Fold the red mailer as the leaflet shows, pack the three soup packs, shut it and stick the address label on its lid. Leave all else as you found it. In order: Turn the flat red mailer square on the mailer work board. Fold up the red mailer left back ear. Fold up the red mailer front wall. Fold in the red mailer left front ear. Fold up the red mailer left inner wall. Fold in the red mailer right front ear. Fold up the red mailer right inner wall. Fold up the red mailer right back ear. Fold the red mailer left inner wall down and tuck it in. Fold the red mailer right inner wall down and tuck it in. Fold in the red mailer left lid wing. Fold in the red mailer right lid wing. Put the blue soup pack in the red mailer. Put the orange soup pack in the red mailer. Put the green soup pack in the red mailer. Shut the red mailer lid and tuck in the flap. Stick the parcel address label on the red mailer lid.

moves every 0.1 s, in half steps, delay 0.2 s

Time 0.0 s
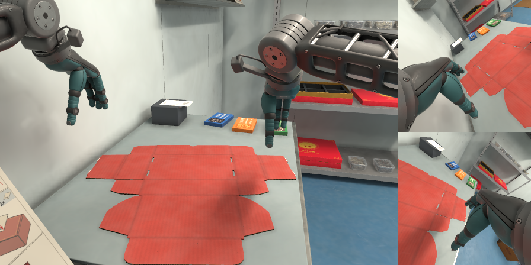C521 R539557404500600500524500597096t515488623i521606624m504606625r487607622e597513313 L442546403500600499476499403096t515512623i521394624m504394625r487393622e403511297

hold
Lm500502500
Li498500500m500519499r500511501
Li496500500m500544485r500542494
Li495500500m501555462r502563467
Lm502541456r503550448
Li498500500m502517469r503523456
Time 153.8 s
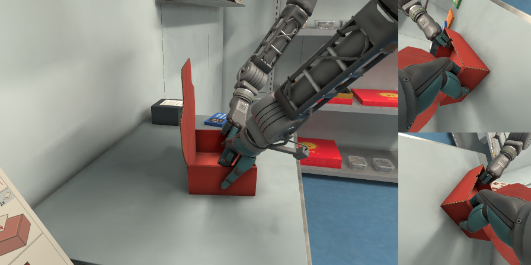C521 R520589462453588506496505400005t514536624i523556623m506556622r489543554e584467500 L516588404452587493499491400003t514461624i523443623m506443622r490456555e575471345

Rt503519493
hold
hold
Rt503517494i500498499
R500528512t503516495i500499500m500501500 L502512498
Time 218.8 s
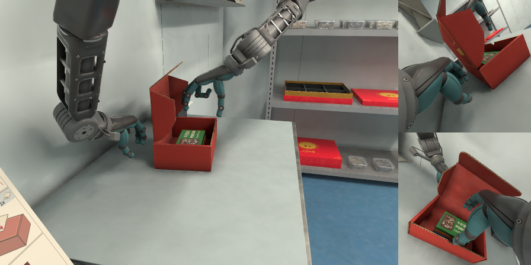C521 R502562461482598495402482511082t515498624i524595625m506595625r490540566e584478527 L457582440517590540465543417036t515478624i524428625m506428625r490460566e468475366

R526418479496498536500t500512500i500488500m500488500 L532506521502502500500
R519406477495498538500t500512500i500488500m500488500 L525506519
R503398479496498528500t500511500i500488500m500488500 L515502511
R488396482t500510500i500488500m500488500 L507500504
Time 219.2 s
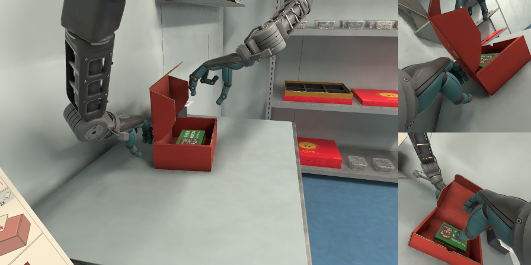C521 R505548458463593493408463510058t515510624i524583625m506583625r490540566e587474530 L462583444518590540464544418036t515478624i524428625m506428625r490460566e469476367

R468400485498500499500t500509500i500495500m500495500
R454408490497500486500t500502500i500496500m500496500
R436432499497500470500t500503500
R421456505496500458500
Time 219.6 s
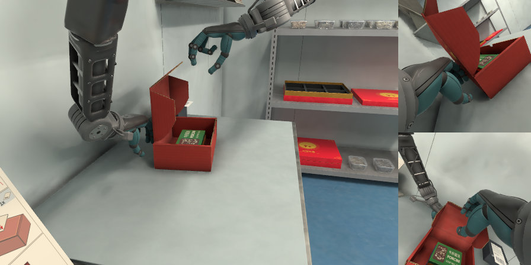C521 R501526454458590491410458511035t515522624i524571625m506572625r490540566e592471531 L463583445518590540464544418036t515478624i524428625m506428625r490460566e470476367

R413478507497500451500t500507499i500496499m500496499r500500499
R413498505495498446500t500503500i500498500m500498500r500499500e415566422
R420518503493498444500t499500500i500501500m500501500r500500501e379572449
R429532505494498448500m500502500r500500501e361564478
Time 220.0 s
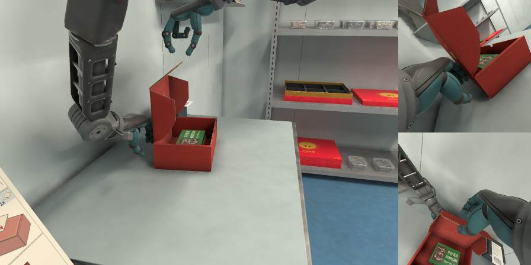C521 R485518455488599488401489512027t515526624i524568625m506568625r490540565e589476519 L463583445518590540464544418036t515478624i524428625m506428625r490460566e470476367

R438540507495498452500t500498500e363548496
R446544505495498454500t500499500e371532504
R468542504496500468500e408516518
R498538500499500486500e458504533
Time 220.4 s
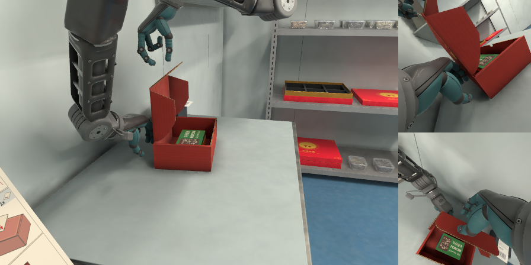C521 R472526456525595483404527511030t515524624i524569625m506569625r490540566e561489512 L463583445518590540464544418036t515478624i524428625m506428625r490460566e470476367

R515528501499500496500e491500529
R508514500e499498515
R502502500
hold
